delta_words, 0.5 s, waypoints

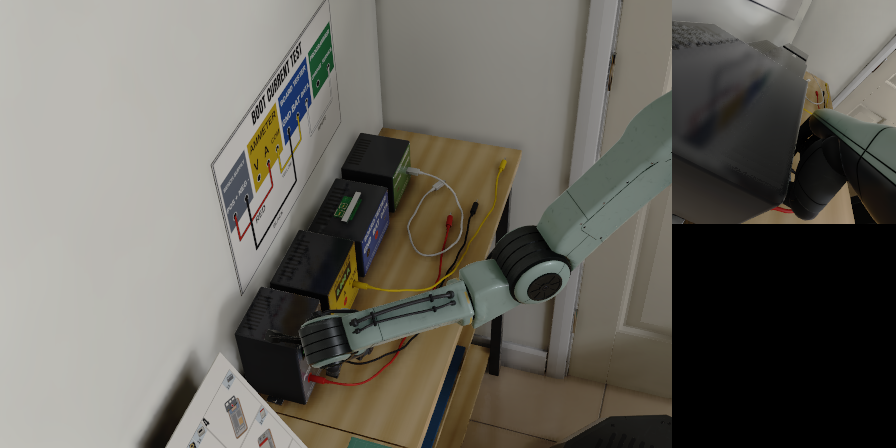R -103 1351 1034, -10 99 5, 41 0 91, 0, tips 23 43 128, 25 66 131, 8 54 76, -14 52 68. Base. Camera 1389, -6 70 72, 100 8 0

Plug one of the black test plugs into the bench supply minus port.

R left 7 away 3 tipaway 0 open 1t503522487i505478486m500500500r499499500 B500500500
